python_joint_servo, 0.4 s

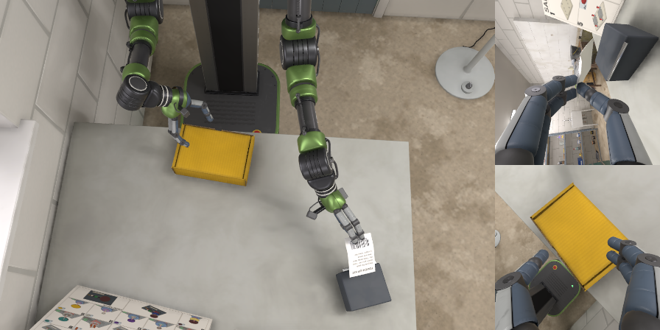R joints -4 -5 116 59 -110 56, 449 -44 146, 35 47 -81, 74 -67 -6, 88, tips 0 -53 146, 12 52 147, -12 52 147. L joints 8 20 78 -22 -63 29, 753 420 173, 81 57 -16, -17 -4 -98, 0, tips 0 6 145, 12 -8 146, -12 -6 147. Torso joints 750. Base. Camera 967 145 1435, -31 -2 -95, -5 100 -1
right.servo_j([-0.074, -0.080, 2.022, 1.021, -1.926, 0.979])
right.gripper.move(0.088)
right.move_thumb(0.000, -0.053, 0.146)
right.move_index(0.012, 0.052, 0.147)
right.move_middle(-0.012, 0.052, 0.147)
left.servo_j([0.148, 0.348, 1.356, -0.380, -1.093, 0.506])
left.gripper.move(0.000)
left.move_thumb(0.000, 0.006, 0.145)
left.move_index(0.012, -0.008, 0.146)
left.move_middle(-0.012, -0.006, 0.147)
torso.move(0.750)
base.move(0.000, 0.000, 0.000)

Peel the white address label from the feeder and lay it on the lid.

right.servo_j([-0.066, -0.065, 2.014, 1.047, -1.881, 1.143])
right.gripper.move(0.054)
right.move_thumb(0.000, -0.034, 0.146)
right.move_index(0.012, 0.032, 0.147)
right.move_middle(-0.012, 0.033, 0.147)
left.servo_j([0.174, 0.090, 1.784, -0.042, -1.169, -0.065])
left.move_thumb(0.000, -0.003, 0.140)
left.move_index(0.012, 0.000, 0.143)
left.move_middle(-0.012, 0.004, 0.143)
